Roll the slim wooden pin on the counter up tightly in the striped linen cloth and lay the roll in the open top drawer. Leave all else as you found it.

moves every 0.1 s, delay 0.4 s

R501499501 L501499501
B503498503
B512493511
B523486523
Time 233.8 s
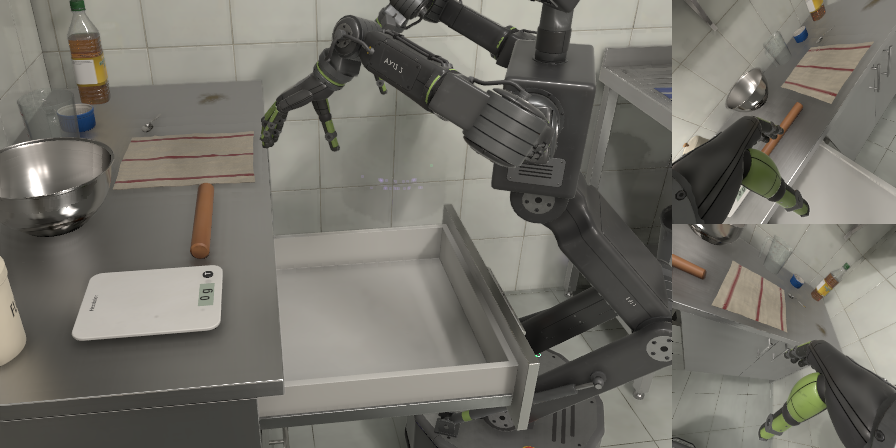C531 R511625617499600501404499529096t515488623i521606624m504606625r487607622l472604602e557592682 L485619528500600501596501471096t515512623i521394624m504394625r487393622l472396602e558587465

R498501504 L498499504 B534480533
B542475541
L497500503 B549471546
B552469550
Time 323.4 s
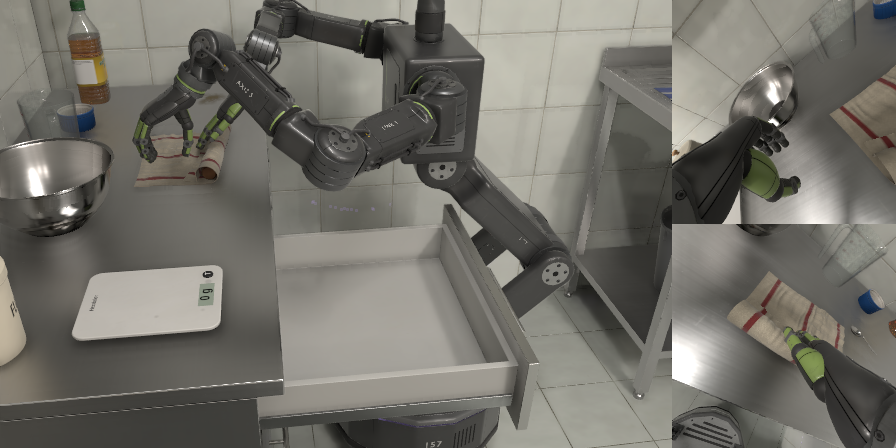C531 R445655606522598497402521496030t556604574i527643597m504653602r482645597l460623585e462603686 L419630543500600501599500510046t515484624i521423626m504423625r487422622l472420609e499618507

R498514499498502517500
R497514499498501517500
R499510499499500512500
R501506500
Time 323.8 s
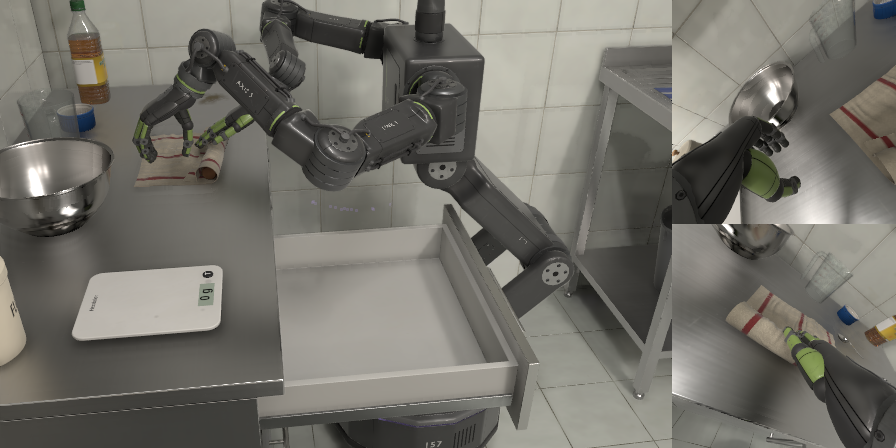C531 R444662605490599494400490498030t556604574i527643597m504653602r482645597l460623585e461604682 L419630543500600501599500510046t515484624i521423626m504423625r487422622l472420609e499618507

hold
hold
Rl501498503
R501501501
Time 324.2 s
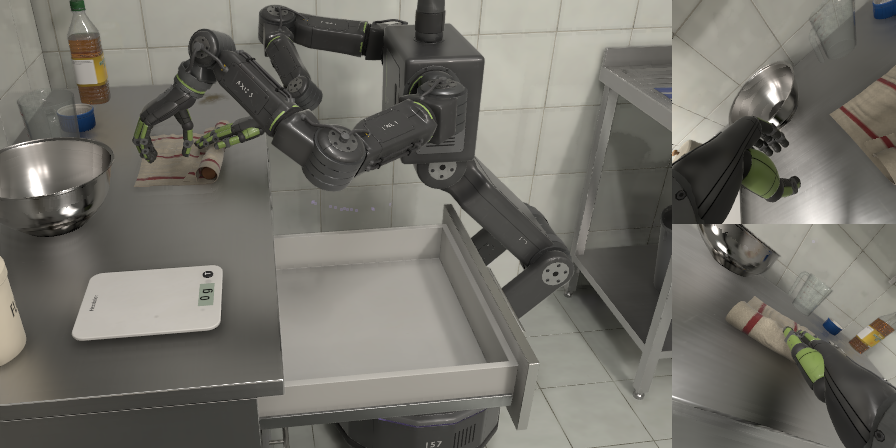C531 R442666604471595492404471500030t556604574i527643597m504653602r482645597l460624584e460607679 L419630543500600501599500510046t515484624i521423626m504423625r487422622l472420609e499618507

Rl501496505
R501504501
R502506501
R508505501
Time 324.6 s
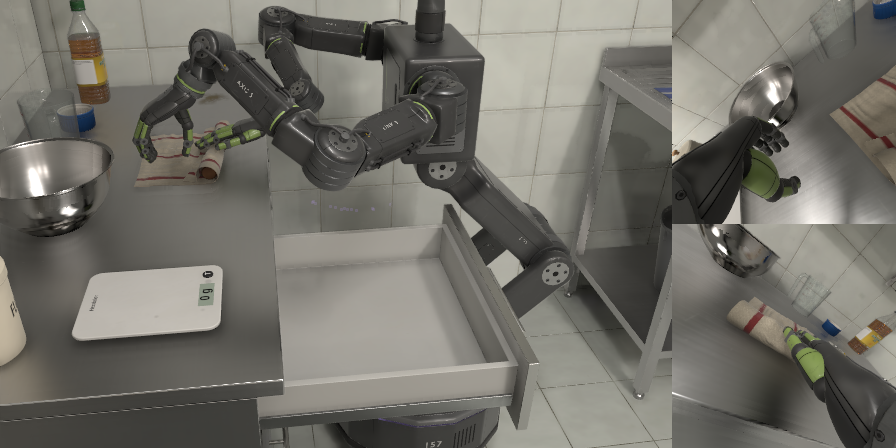C531 R442667604470595492405470500030t556604574i527643597m504653602r482645597l460625582e460607678 L419630543500600501599500510046t515484624i521423626m504423625r487422622l472420609e499618507

R513503501
R515502501
R514503501l501493509
R504504501
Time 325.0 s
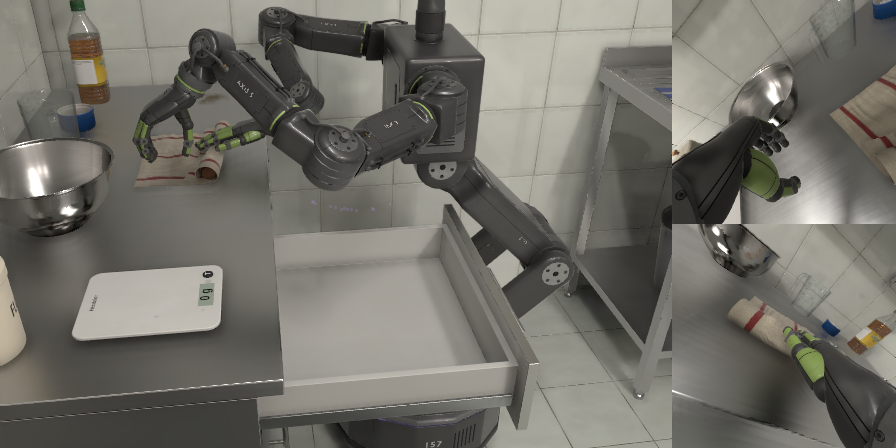C531 R442668604469595493405469500030t556604574i527643597m504653602r482645597l460626581e460608678 L419630543500600501599500510046t515484624i521423626m504423625r487422622l472420609e499618507

R493506501l501493509
R487506501r500499502
R485506501l501492510
R485506500l501491510
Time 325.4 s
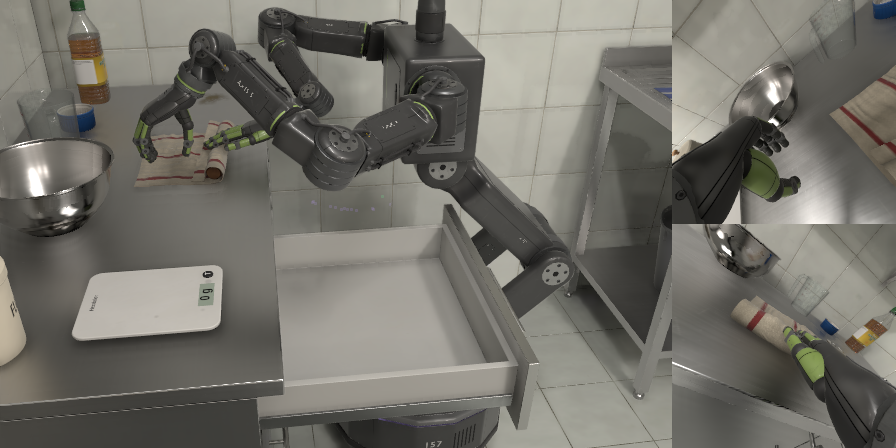C531 R447667604468595493405468500030t556604574i527644597m504653602r482646596l460626581e460608676 L419630543500600501599500510046t515484624i521423626m504423625r487422622l472420609e499618507

R486506500r500498502
R486506501r500499501
R486506501l501491509
R486506501r500501499l501492507
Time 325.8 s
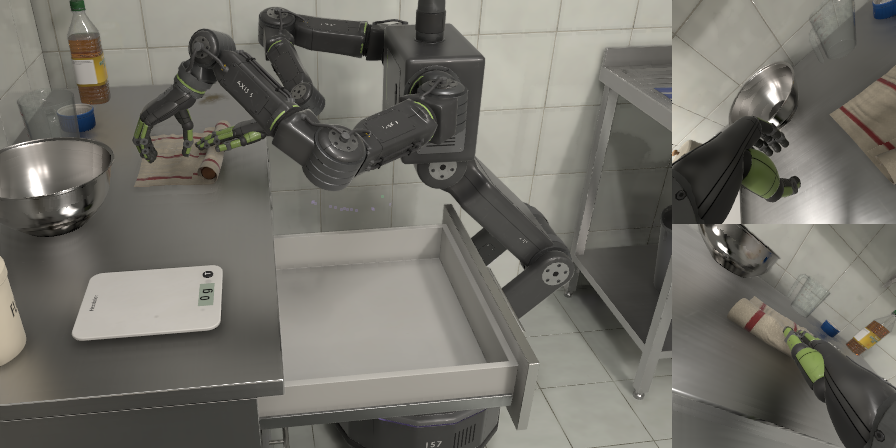C531 R441668604468594494405468500030t556604574i527644597m504653602r482646597l460626582e460608677 L419630543500600501599500510046t515484624i521423626m504423625r487422622l472420609e499618507

R486507501l501493506
R486507501l501496504
R486506501l501498502
R486506501t500499503l501499501
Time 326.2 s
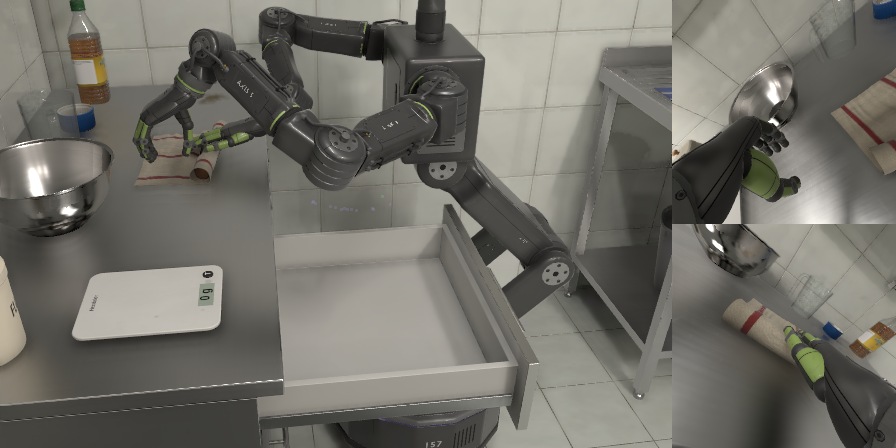C531 R434668603468595493405468500029t556604573i527644597m504653602r482644598l460621587e460608679 L419630543500600501599500510046t515484624i521423626m504423625r487422622l472420609e499618507

R486507501l500501500
R486507502t500498504l500503498
R487507502l499505496
R492507502l499504495
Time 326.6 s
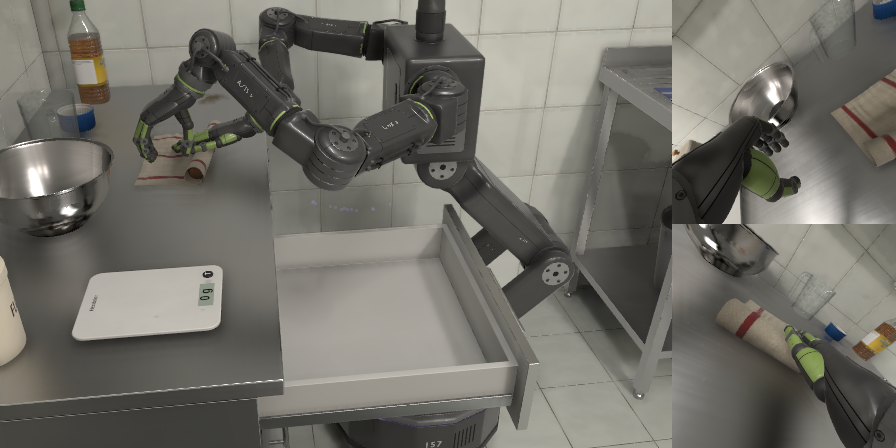C531 R428669603469595492405469500028t555605572i527644597m504653602r482645598l461617591e460609680 L419630543500600501599500510046t515484624i521423626m504423625r487422622l472420609e499618507

Rt499498504
Rt499498505
Rl500501499
Rt499498504
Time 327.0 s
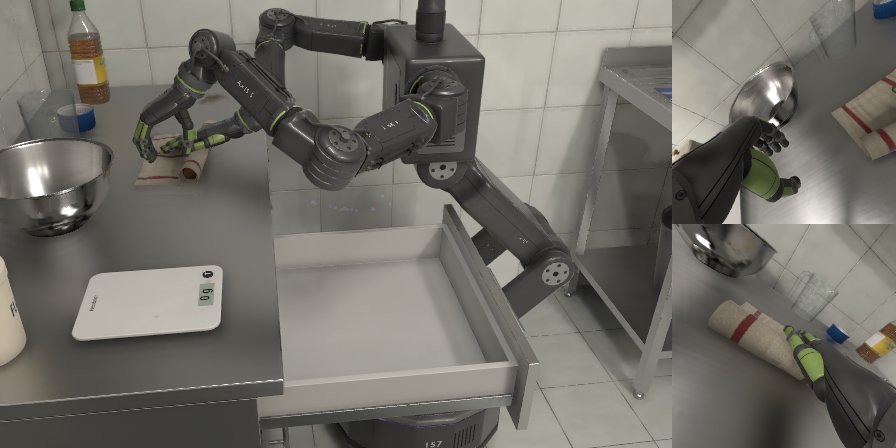C531 R421669602469595491405469500029t556605573i527644597m504653602r482645598l460622587e460609681 L419630543500600501599500510046t515484624i521423626m504423625r487422622l472420609e499618507

Rt497498505
R502507503t500498504
R499507503
R492507503t500498503
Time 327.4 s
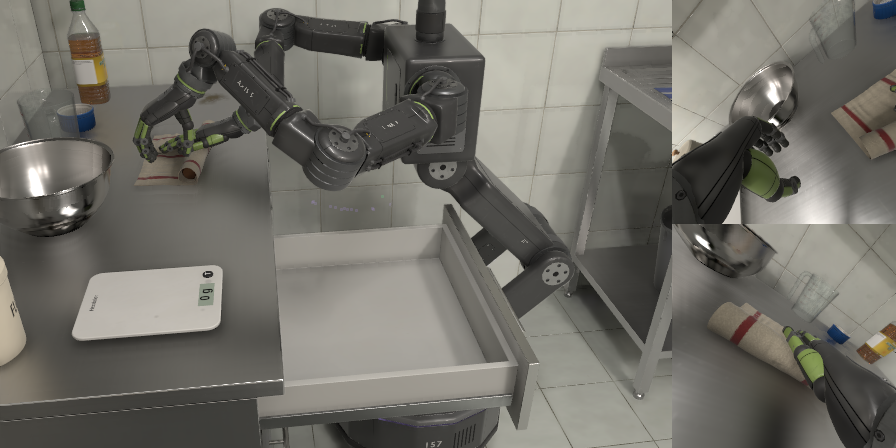C531 R421669602469595491405469500029t556604574i527644597m504653602r482645598l460623585e460609681 L419630543500600501599500510046t515484624i521423626m504423625r487422622l472420609e499618507

R484508503t498499503
R480507502t500498503
R479507502t500499502
R479507502
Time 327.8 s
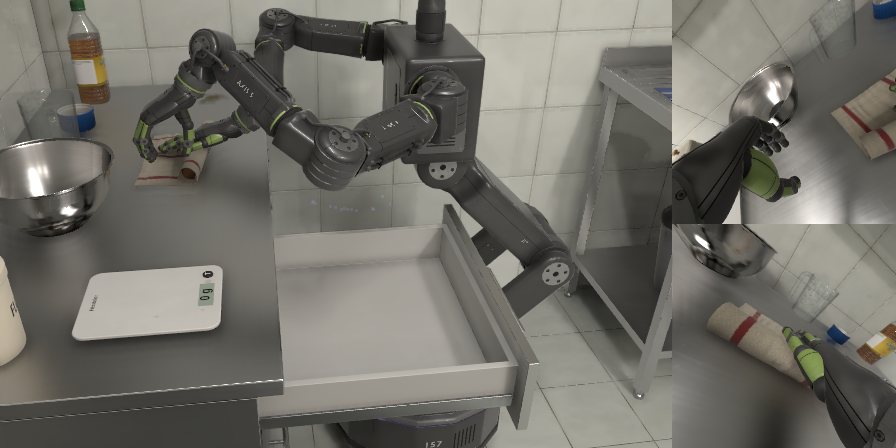C531 R419669602469595491405469500030t556603575i527644597m504653602r482645598l460623585e460610681 L419630543500600501599500510046t515484624i521423626m504423625r487422622l472420609e499618507

R481507502
R484507503t501500499
R489507503t502500498
R495506502t501500499
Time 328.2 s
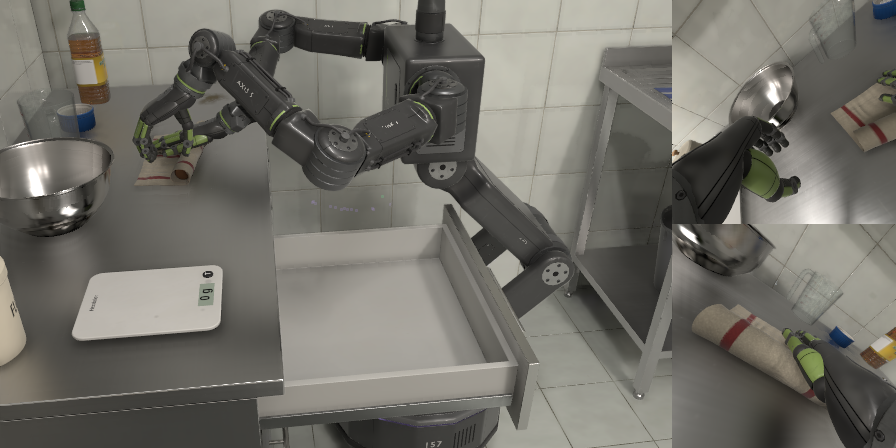C531 R410670602470595491405470500031t556602577i527644597m504653602r482645598l460623585e460610680 L419630543500600501599500510046t515484624i521423626m504423625r487422622l472420609e499618507

Rt500501499
Rt499501499
hold
Rt500501499
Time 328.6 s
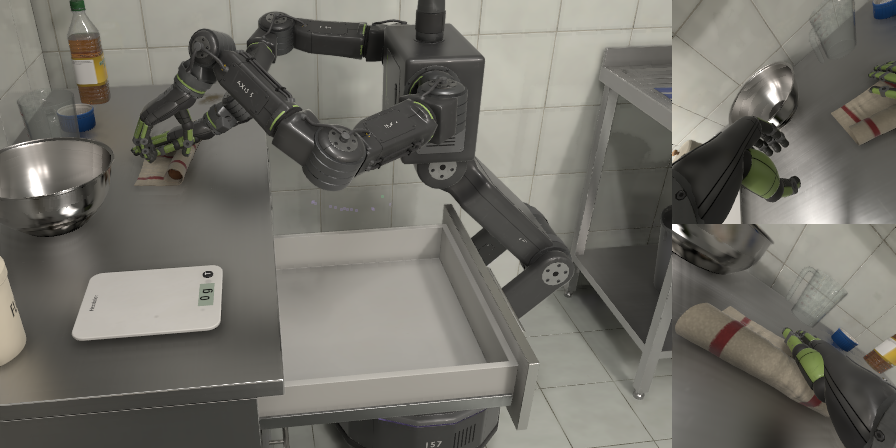C531 R404670603471595491404471500031t556603576i527644597m504653602r482645598l460623585e460611679 L419630543500600501599500510046t515484624i521423626m504423625r487422622l472420609e499618507

R501501502
R501494501
R506486501t498501500
R519480501501501501500t496501500
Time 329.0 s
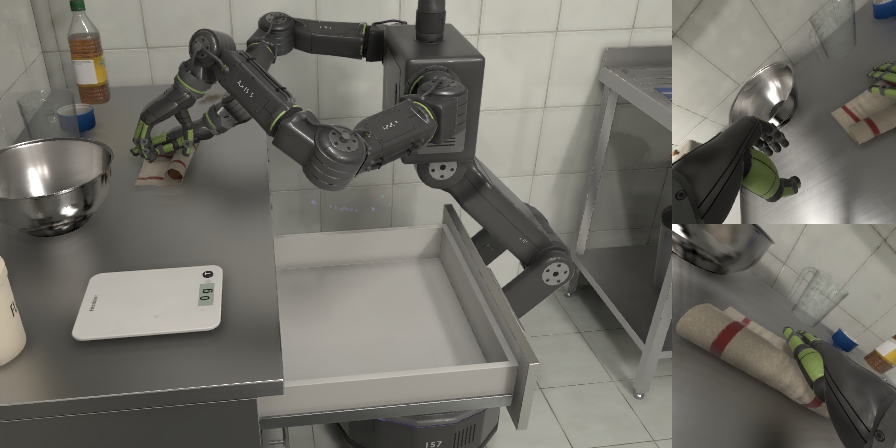C531 R404670602471595491404471500029t555604575i527644597m504653602r482645598l460623585e460611679 L419630543500600501599500510046t515484624i521423626m504423625r487422622l472420609e499618507

R531482501501502502500
R540487500t500499500
R541492500501501501500t502499500
R537497500502501501500
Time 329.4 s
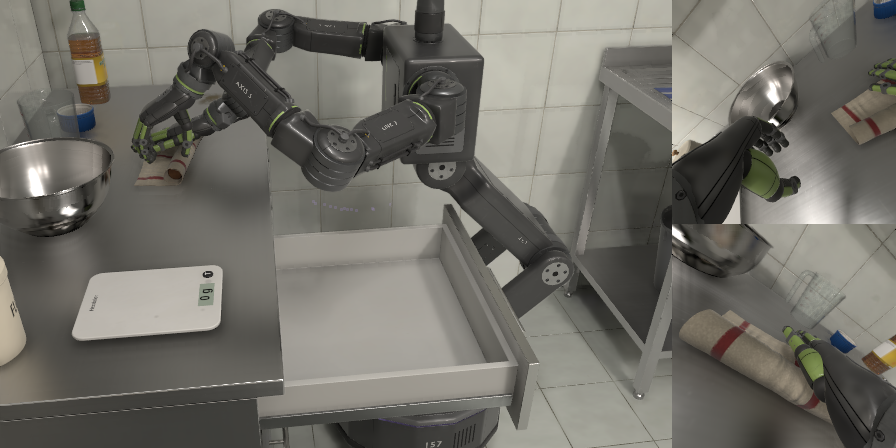C531 R406667602471595492404471500029t556604574i527644597m504653602r482645598l460623585e460609679 L419630543500600501599500510046t515484624i521423626m504423625r487422622l472420609e499618507

R528504500
R515509501
R505510501
R501505501500500500500
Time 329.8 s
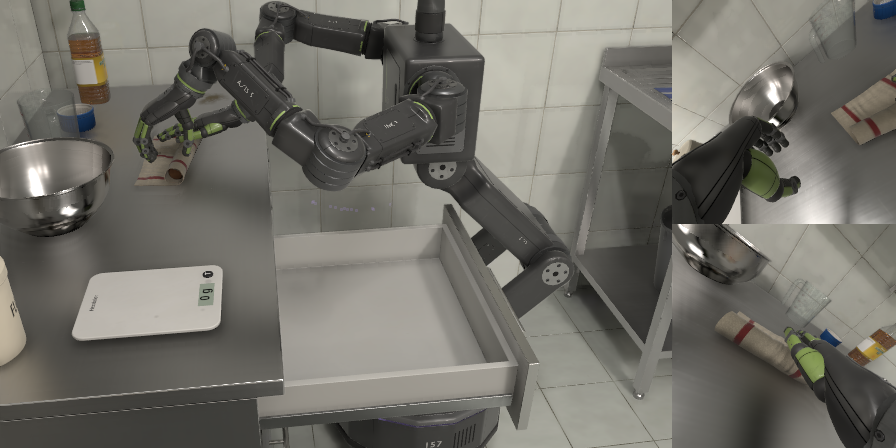C531 R423662602468595494405468502029t555604574i527644597m504653602r482645598l460623585e461605680 L419630543500600501599500510046t515484624i521423626m504423625r487422622l472420609e499618507

hold
R501499501
hold
R501502501
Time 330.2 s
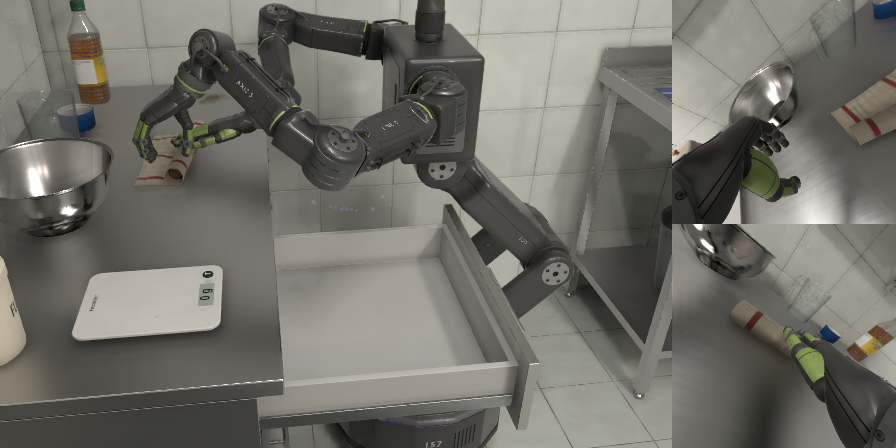C531 R428666602468594495405468502030t555604574i527644597m504653602r482645598l460623585e461606678 L419630543500600501599500510046t515484624i521423626m504423625r487422622l472420609e499618507

R501508501
R501511501
R501510501
R498507501r500497503l500497504
R490506502i500498502l500496505
R482507502i500498503r500495505l500495506
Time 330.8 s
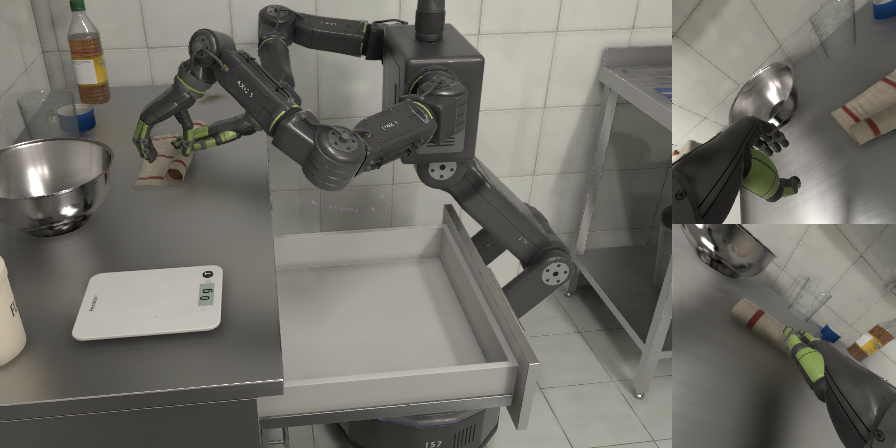C531 R428667602467594495406467502030t555604574i527644597m504653602r482646596l460624583e460607677 L419630543500600501599500510046t515484624i521423626m504423625r487422622l472420609e499618507

R477507502i500498503l500494507
R475507502l500493508
R474508502i500497503l500493509
R474508502t500500501r500501500l500493508
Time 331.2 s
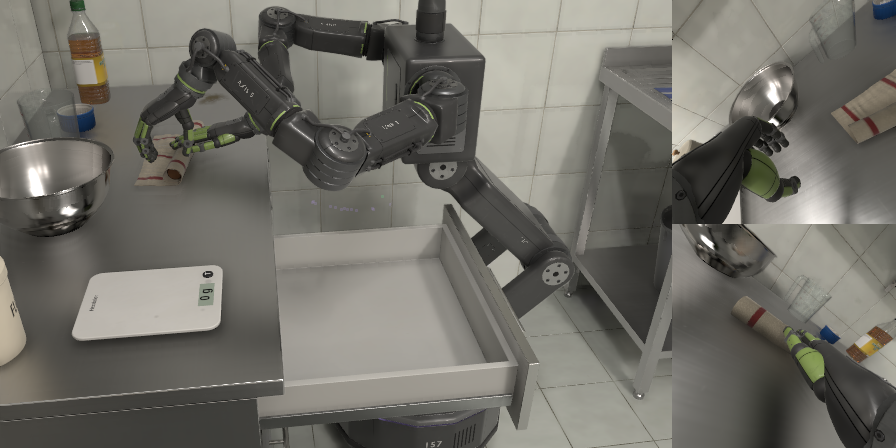C531 R426668602465594496406465501030t555604574i527645595m504653602r482646595l460626581e460608677 L419630543500600501599500510046t515484624i521423626m504423625r487422622l472420609e499618507

R475508502r500502499l500493508
R475508502i500501498
R474507502t499499503r500500499
R474507502r500501499l500498502
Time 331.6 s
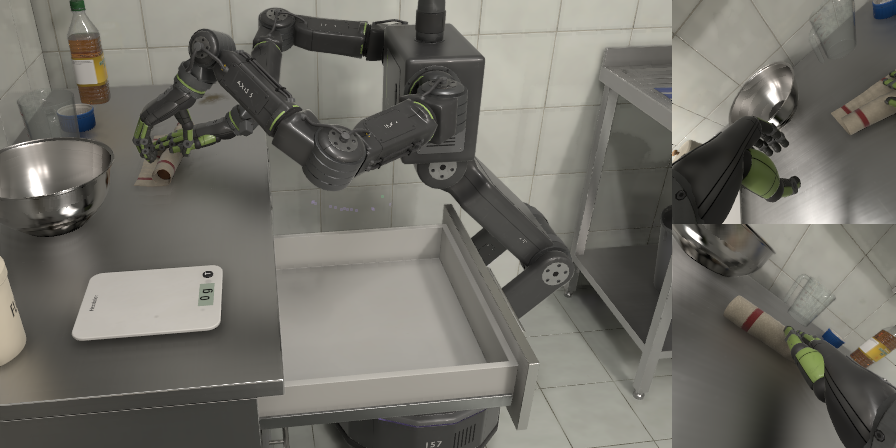C531 R414668602465594496406465501029t556604573i527643598m504653602r482643599l460625583e460609677 L419630543500600501599500510046t515484624i521423626m504423625r487422622l472420609e499618507

R475508502t500498504r500500499l500500499
R474508502l500503496 L500499501
R474509502l500505495
R476509502t500498504
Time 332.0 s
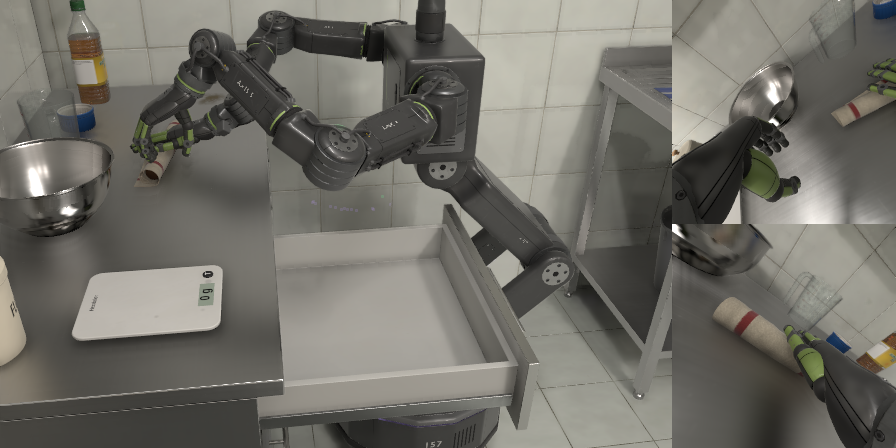C531 R401669602466594495406466501028t557605572i527643597m504653602r482644598l460618590e460611676 L419630543500600501599500510046t515484624i521423626m504423625r487422622l472420609e499618507

R481508502t500498503l500502498
R487509502t498499502
Rt498500501
R501508501501500500500
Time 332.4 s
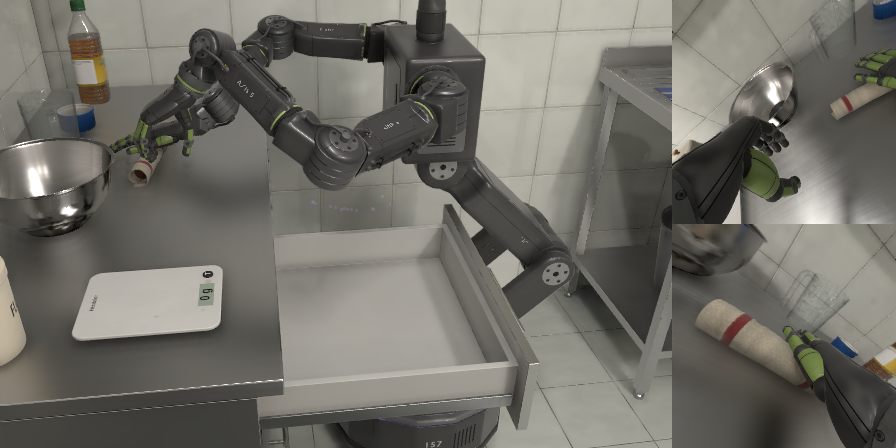C531 R391669602467594494406467502029t557604574i527643597m504653602r482644597l460621587e460612673 L419630543500600501599500510046t515484624i521423626m504423625r487422622l472420609e499618507

Rt501500499
hold
Rt501500499
Rt502500499
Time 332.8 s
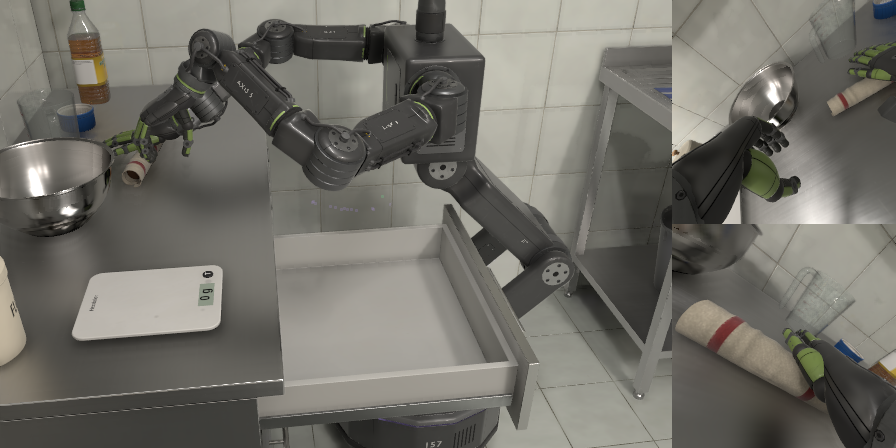C531 R384669602468594494405468502030t554603577i527643597m504653602r482645597l460623585e460614670 L419630543500600501599500510046t515484624i521423626m504423625r487422622l472420609e499618507

R502503500 Lt500507500i500493500m500493500r500493500l501495500
R502494500t502500499
R503482504 L499499505l501495500
R504469514501499502500 L497500514499501501500l500497500
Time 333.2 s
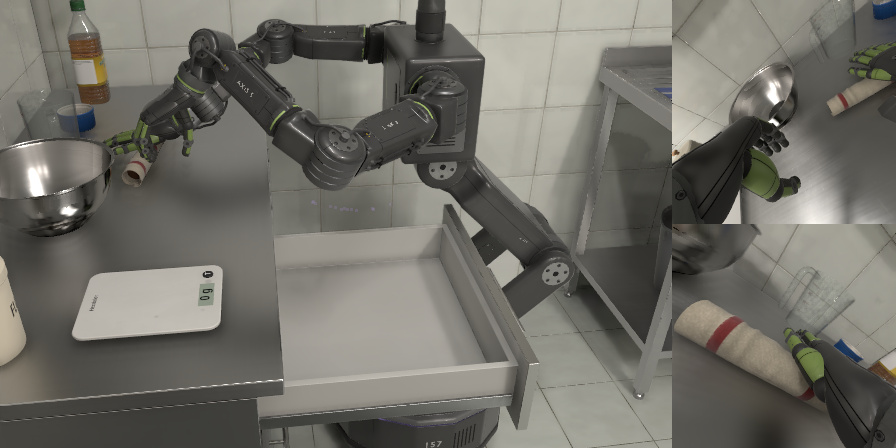C531 R384669602468594494405468503029t554604575i527643597m504653602r482645597l460623585e460614670 L419630543500600501599500510046t515484624i521423626m504423625r487422622l472420609e499618507

R507465527501499503500 L493501526499502502500
R509470539501498503500 L489503538500503503500
R510476545501498503500 L486504545500504504500
R510478546502498504500 L484505547500504504500
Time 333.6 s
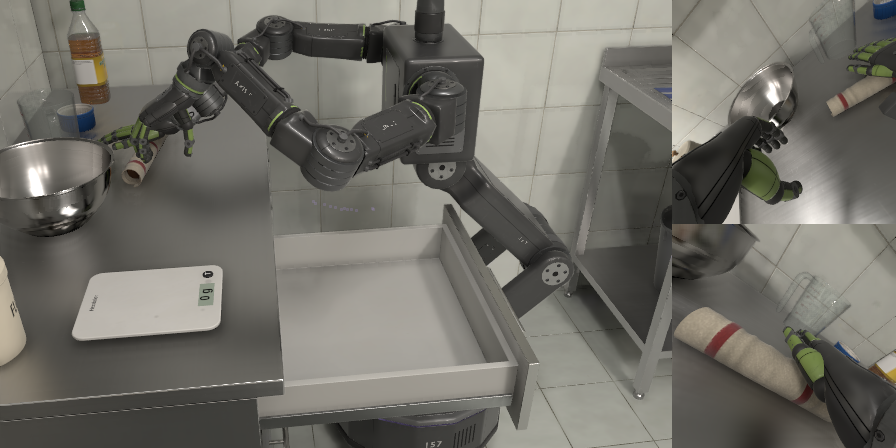C531 R385664603468595495405468502029t556604574i527643597m504653602r482645597l460623585e460612671 L418631544500600501599500510059t515490625i521416626m504416625r487415622l473414609e498618507

R511477544502498504500 L483505547500504504500
R511477544501498503500 L484505547499504504500e480499529
R511477545501498503500 L484504548500504505500e480498532
R511477545502498503500 L484504548500504505500e482501533
